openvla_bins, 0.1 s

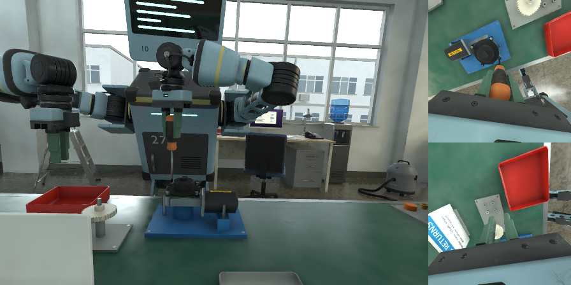R -389 36 547, -4 99 14, -3 -14 99, 19. L -123 -27 628, -3 99 16, -85 -11 52, 29. Base. Camera 318, 4 -99 -15

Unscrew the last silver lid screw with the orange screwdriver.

128 128 128 128 128 128 44 128 128 128 130 85 122 1 128 128 128
